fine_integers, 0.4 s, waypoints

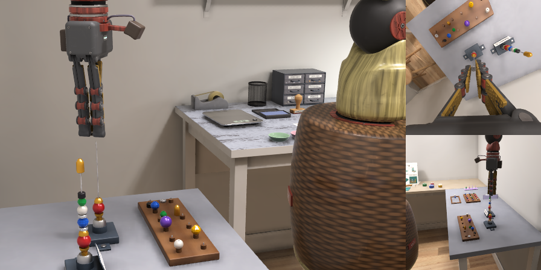R 578 222 214, 0 -1 -100, 13 99 -1, 11. Camera 357 1159 449, 3 -97 -26, -100 -3 1
57756,22239,21447,-2069,-31328,110,1108

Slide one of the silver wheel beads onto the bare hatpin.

57514,22259,15991,-2078,-31334,97,750
